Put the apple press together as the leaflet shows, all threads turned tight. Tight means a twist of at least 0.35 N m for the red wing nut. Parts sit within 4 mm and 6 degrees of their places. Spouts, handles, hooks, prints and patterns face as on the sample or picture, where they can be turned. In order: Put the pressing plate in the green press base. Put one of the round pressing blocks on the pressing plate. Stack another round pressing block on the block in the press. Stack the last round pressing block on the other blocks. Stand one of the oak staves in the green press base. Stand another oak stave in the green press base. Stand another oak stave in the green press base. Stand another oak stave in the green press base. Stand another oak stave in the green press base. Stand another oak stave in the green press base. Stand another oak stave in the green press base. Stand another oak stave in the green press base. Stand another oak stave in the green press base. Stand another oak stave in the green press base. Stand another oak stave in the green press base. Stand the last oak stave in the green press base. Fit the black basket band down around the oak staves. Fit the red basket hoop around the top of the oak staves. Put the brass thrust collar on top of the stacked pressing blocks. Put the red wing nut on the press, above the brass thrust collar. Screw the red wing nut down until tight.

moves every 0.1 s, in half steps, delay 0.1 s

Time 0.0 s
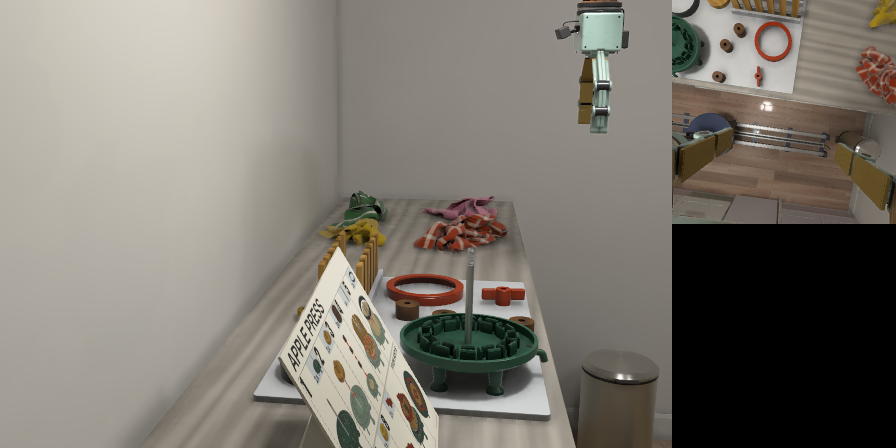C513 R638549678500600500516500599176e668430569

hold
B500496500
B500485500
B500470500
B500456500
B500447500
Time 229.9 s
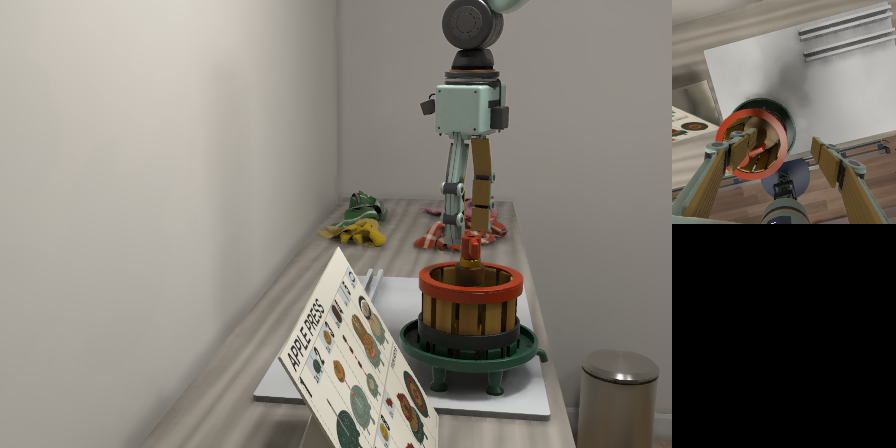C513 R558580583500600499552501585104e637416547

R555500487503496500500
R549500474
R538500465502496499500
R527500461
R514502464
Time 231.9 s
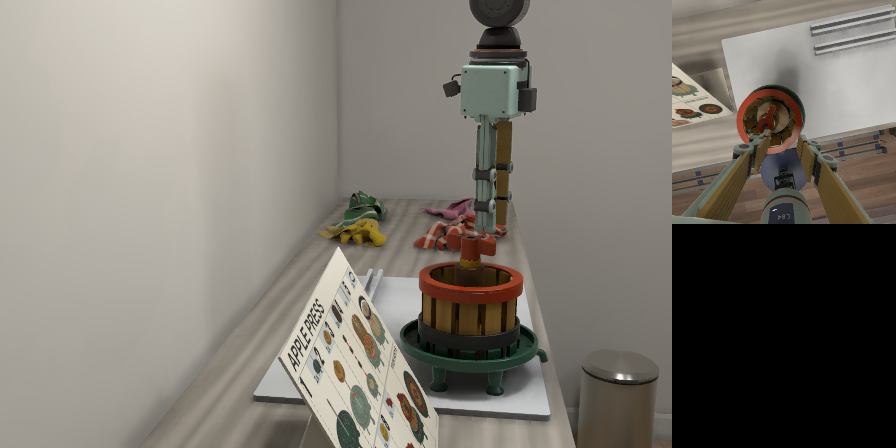C513 R564571569500600500549500587052e649410538

R452500465
R448502463
R466500476
R484498490
hold
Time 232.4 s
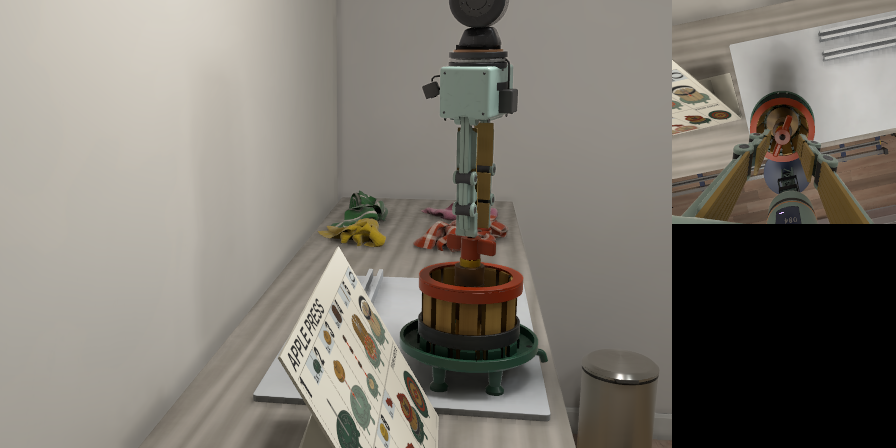C513 R555571563501600501549499587052e643412536

hold
hold
R499502498498510501500
R499502498500522500500
R500504500500530500500
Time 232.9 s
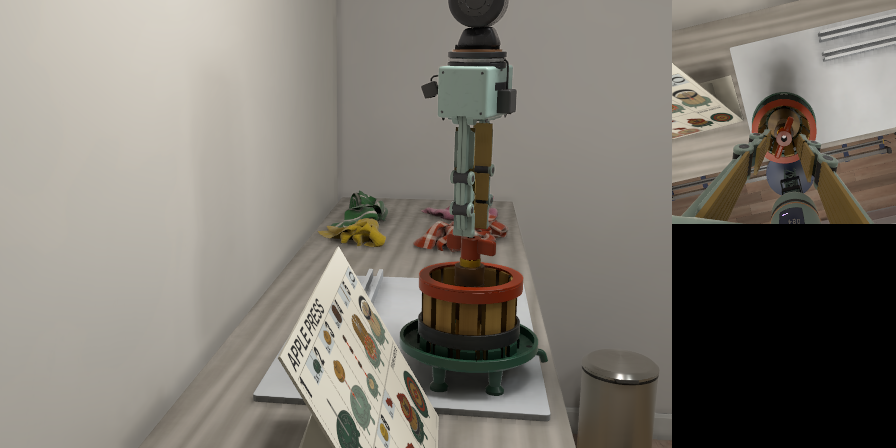C513 R555571563500600500553500585052e643412536

R502504499500534500500
R503502500500534500500
R500502500500532500500
R500502500500530500500
R500502500500530500500
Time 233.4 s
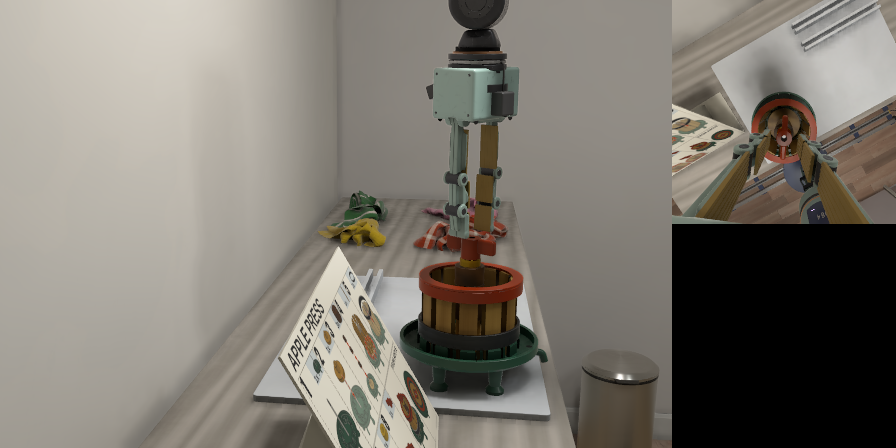C513 R555572563500600500575500566052e643412536

R500502500500530500500
R500502500500530500500
R500504500500532500500
R500502500500536500500
R500504500500534500500
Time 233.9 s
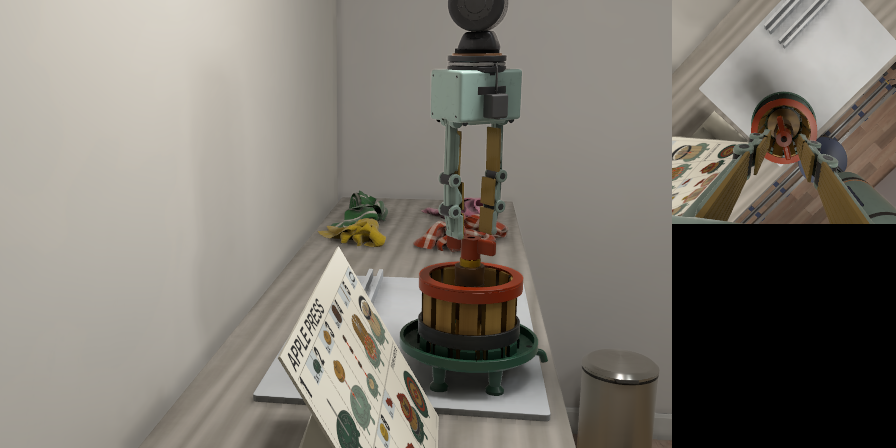C513 R555573563500600500590500543052e642412536

R500508500500528500500
R500520500500516500500
R500528500
R500530500
R502522499
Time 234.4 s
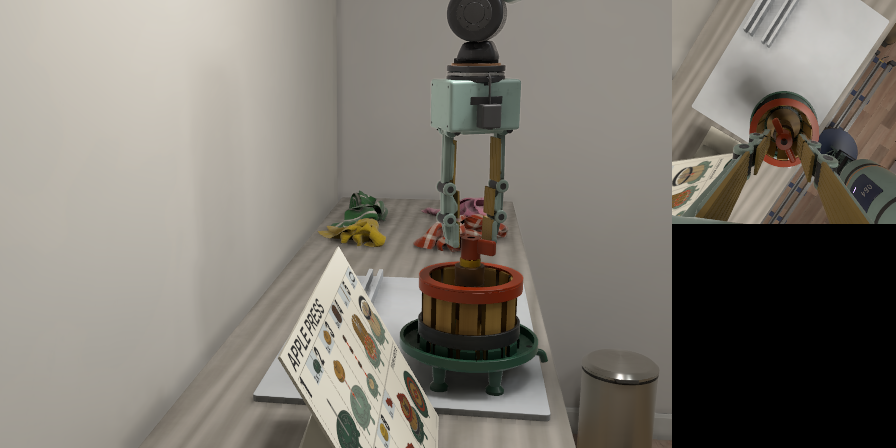C513 R555577563500600500596500527052e640413537

R500512500
hold
R500500500
R502498499500500500470
R500500500
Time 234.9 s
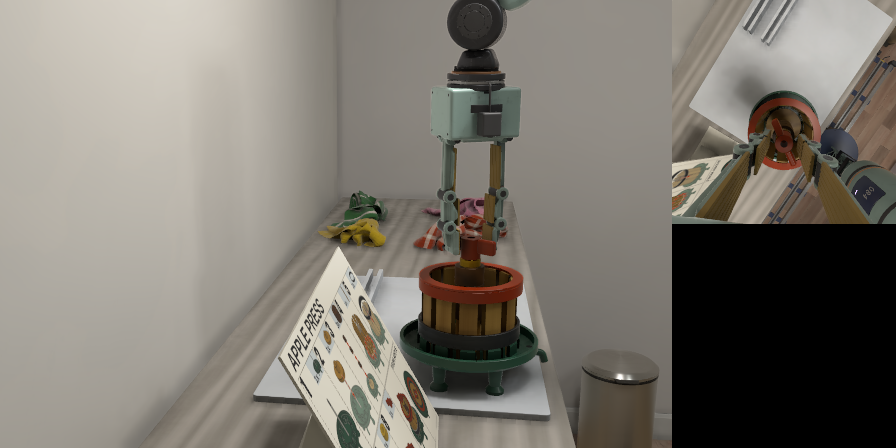C513 R555579563500600500596500527052e638414538

hold
hold
hold
hold
hold
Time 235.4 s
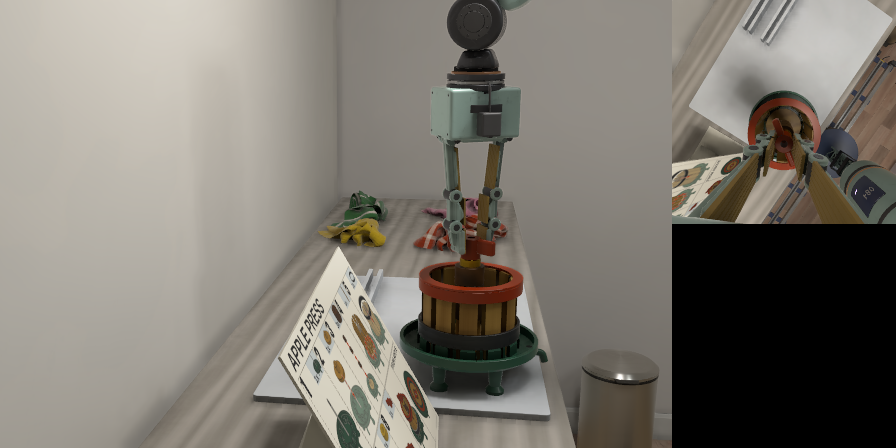C513 R555579563500600500596499527031e638414538

hold
R500500500498504501500
R500500500498516501500
R500502500500528500500
R500504500500536500500
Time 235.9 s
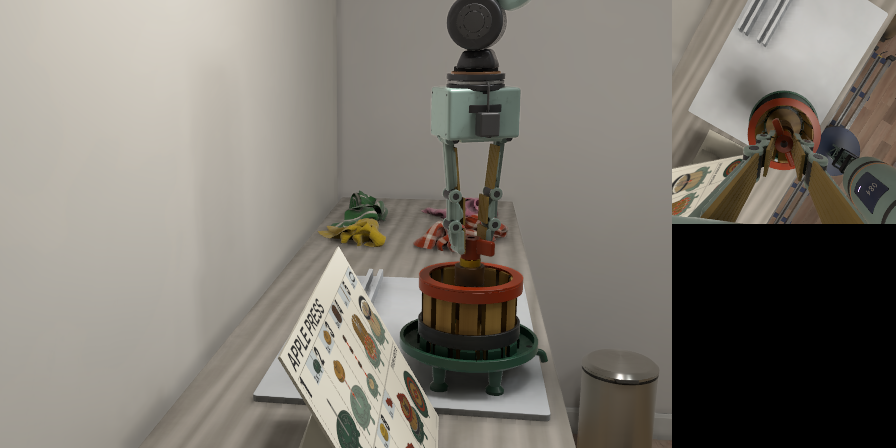C513 R555579563500600500598500520031e638414538

R500506500498538501500
R500506500500538500500
R500508500500538500500
R500508500500538500500
R500508500500538500500
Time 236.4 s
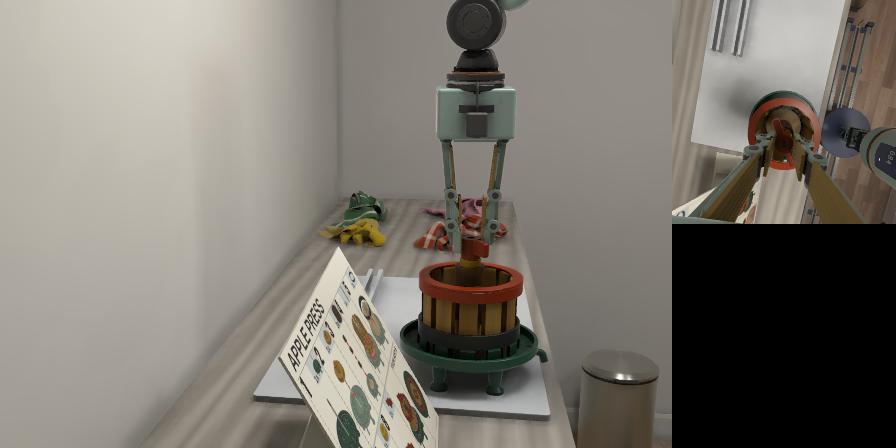C513 R555579563501600500599500487031e637414538

R500508500500538500500
R500508500500538500500
R500508500500538500500
R500508500500536500500
R500508500500524500500
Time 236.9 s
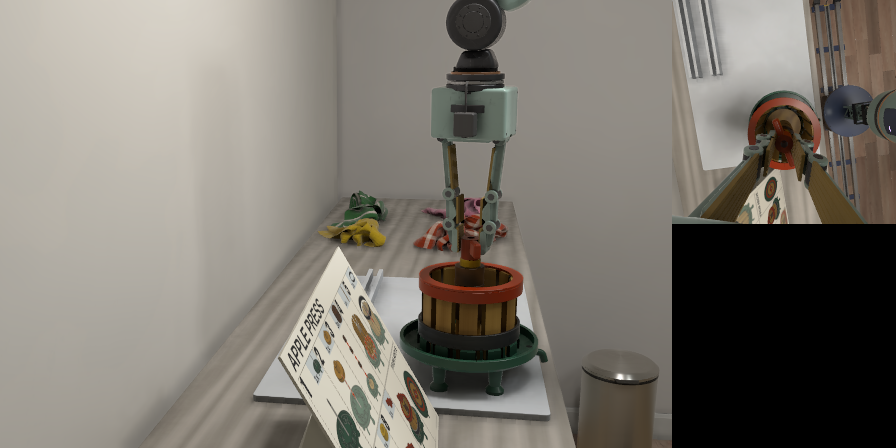C513 R555580563501600500589500455031e637414538

hold
hold
R500508500500514500500
R500508500500526500500
R500508500500532500500
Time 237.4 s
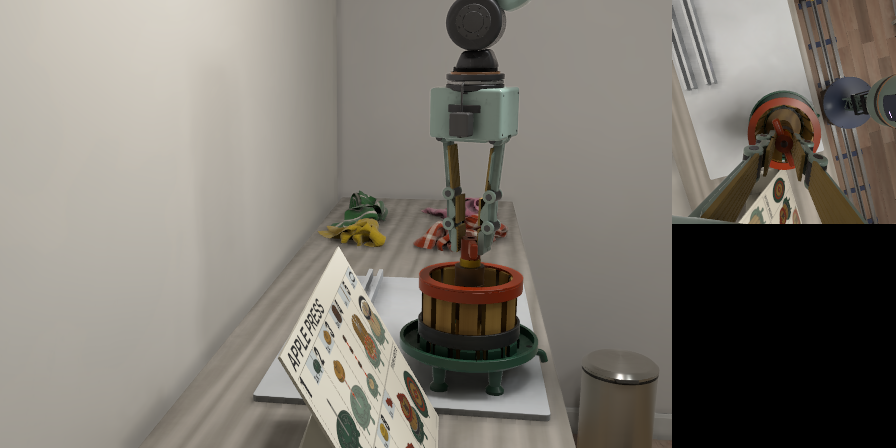C513 R555580563501600500583499444031e637414538

R500508500500530500500
hold
R500508500501514502500
hold
hold
R500504500500506500500
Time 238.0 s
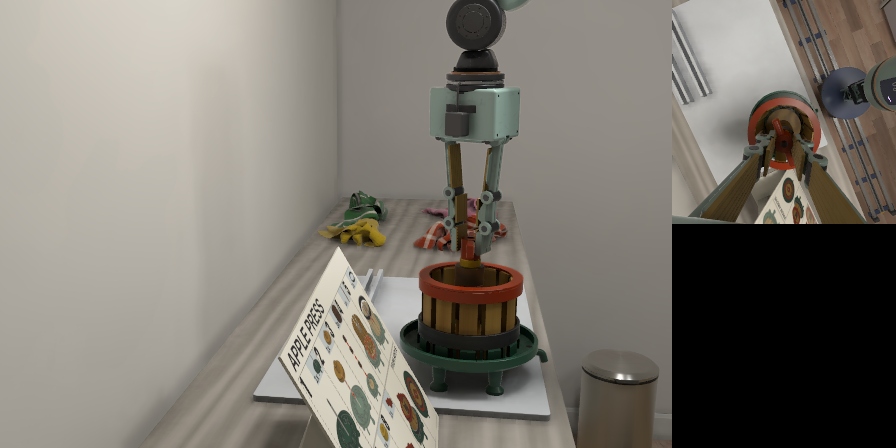C513 R555580563501600500576500435031e637414538

R500500500500502500525
R500498500501500502500
hold
hold
hold
hold
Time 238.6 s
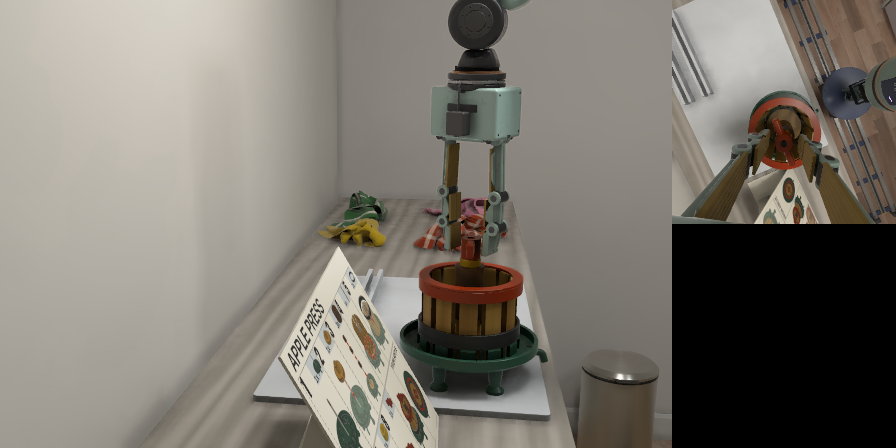C513 R555579563500600500576500435056e638414538

R502498499
R500486500
R500466500
R500438500
R502420499
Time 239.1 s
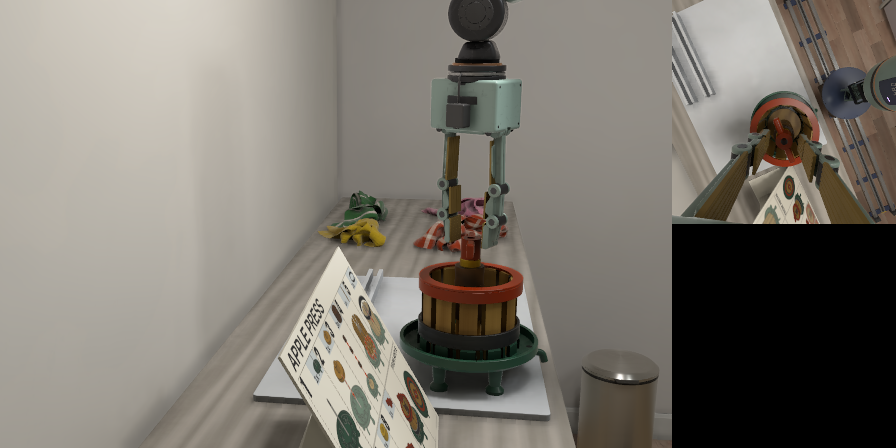C513 R555575563500600500576501435056e640413537

R500410500
R498412501499500498500
R500430500
R500454500
R499480498
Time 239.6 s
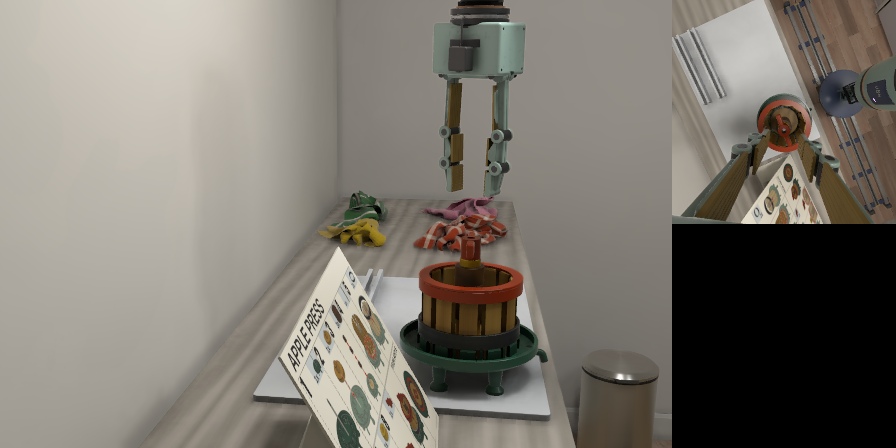C513 R555554563499600500576501435056e652409534

R500494500
R500500500
hold
hold
hold
hold
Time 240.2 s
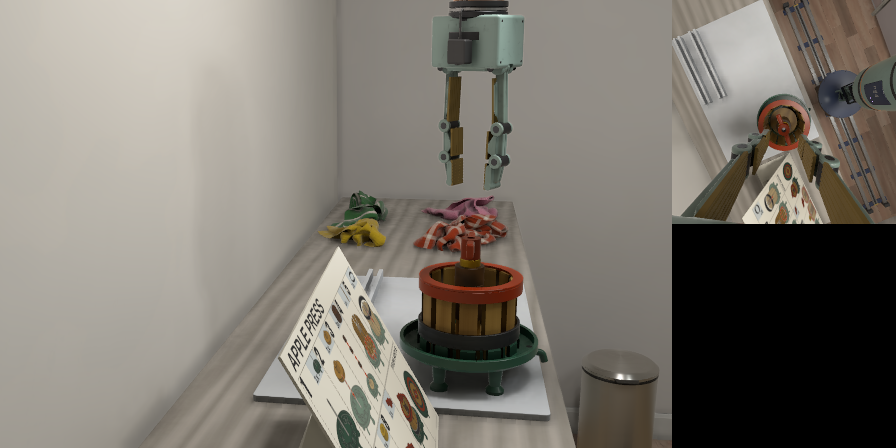C513 R555553563500600500576500435056e653409533

hold
hold
hold
hold
hold
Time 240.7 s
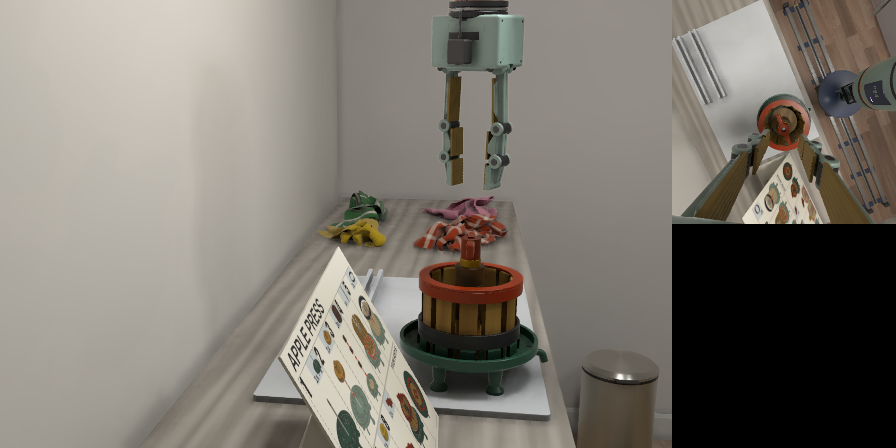C513 R555553563500600500576500435056e653409533

hold
hold
hold
hold
hold
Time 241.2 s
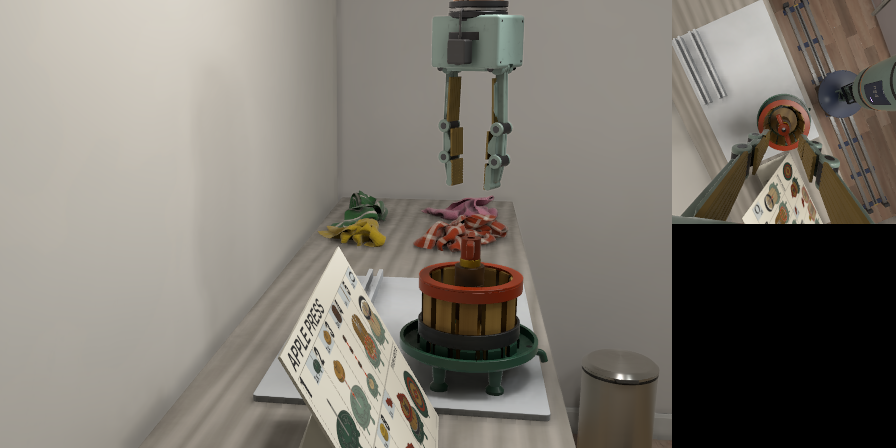C513 R555553563500600500576500435056e653409533

done
